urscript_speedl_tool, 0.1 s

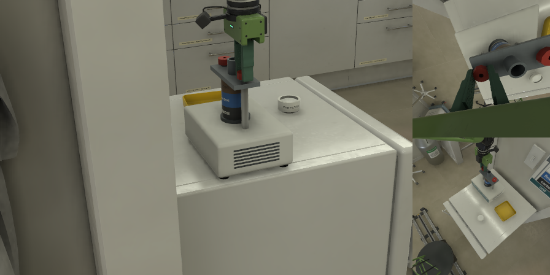R 59 435 1225, 0 100 0, -29 0 96, 27. Base. Camera 627, -2 42 91, 100 4 0

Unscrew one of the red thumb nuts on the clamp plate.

speedl(in_tool([0.000, 0.000, 0.000, 0.00, 0.00, 0.00]), a=5)
rq_move(165)
set_base([0.000, 0.000, 0.00])
